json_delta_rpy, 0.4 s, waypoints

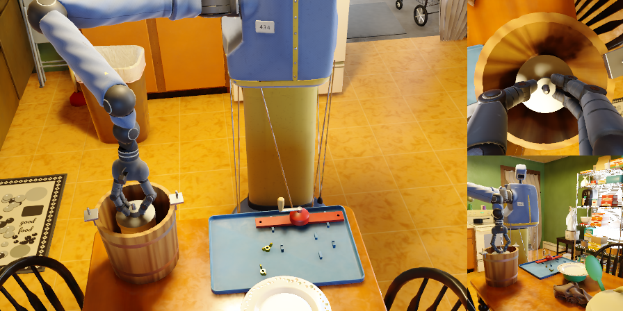R 723 -456 231, 21 -3 -98, -14 -99 0, 23, tips 0 -24 176, 15 19 177, -15 23 178. Base. Camera 1951 -16 1436, -77 -8 -63, -6 100 -5

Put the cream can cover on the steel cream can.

{"arm": {"position": {"x": 0.2, "y": 0.3, "z": -1.6}, "rotation": {"roll": 0.2, "pitch": -0.1, "yaw": 0.0}, "grip": 0.17, "thumb": {"thumb_x": 0.0, "thumb_y": -2.5, "thumb_z": 0.2}, "index": {"index_x": 0.0, "index_y": 2.2, "index_z": 0.2}, "middle": {"middle_x": 0.0, "middle_y": 2.2, "middle_z": 0.0}}}
